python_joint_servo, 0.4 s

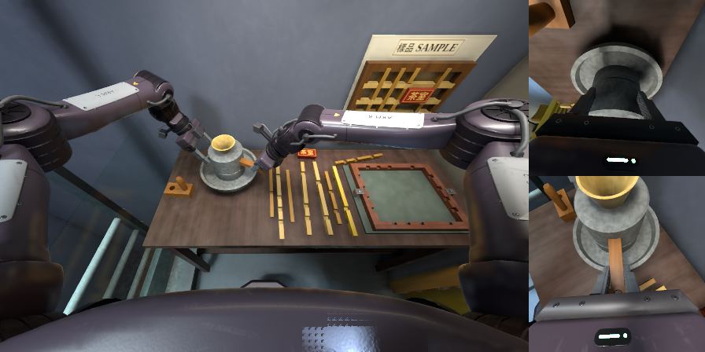R joints 96 29 -109 94 -39 2 -87, 556 32 122, 24 52 -82, 90 -44 -1, 23. L joints 97 32 -115 55 -65 44 22, 619 214 124, -5 -47 -88, 99 -11 0, 76. Torso joints 638. Base. Head 0 53. Camera 132 1 617, 60 0 -80, 0 -100 0
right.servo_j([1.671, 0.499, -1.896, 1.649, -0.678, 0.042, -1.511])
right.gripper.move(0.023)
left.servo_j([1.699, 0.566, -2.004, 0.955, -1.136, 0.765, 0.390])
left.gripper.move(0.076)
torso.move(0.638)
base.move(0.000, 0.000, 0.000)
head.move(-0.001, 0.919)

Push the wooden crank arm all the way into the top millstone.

right.servo_j([1.666, 0.471, -1.891, 1.620, -0.680, 0.048, -1.509])
right.gripper.move(0.000)
left.servo_j([1.698, 0.567, -1.998, 0.961, -1.135, 0.759, 0.395])
